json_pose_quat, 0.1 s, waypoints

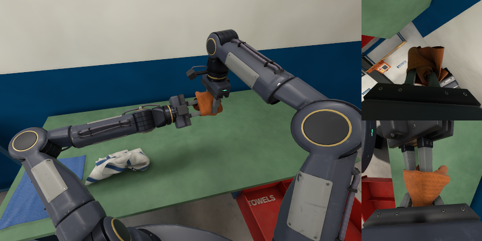R 528 -22 1113, 0 0 -100, 87 49 0, 41. L 510 4 1125, 49 -87 1, 65 37 66, 27. Base. Camera 53 15 1501, 69 12 -71, 17 -99 0
{"right": {"position": [0.528, -0.022, 1.113], "rotation": [0.000, -0.504, -0.864, 0.000], "gripper": 0.041}, "left": {"position": [0.510, 0.004, 1.125], "rotation": [0.700, 0.548, 0.442, -0.119], "gripper": 0.027}, "base": [0.000, 0.000, 0.000]}

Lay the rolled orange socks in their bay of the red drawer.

{"right": {"position": [0.527, -0.022, 1.113], "rotation": [0.000, -0.502, -0.865, 0.003], "gripper": 0.038}, "left": {"position": [0.511, 0.004, 1.125], "rotation": [0.699, 0.547, 0.445, -0.119], "gripper": 0.028}, "base": [0.001, 0.000, 0.000]}
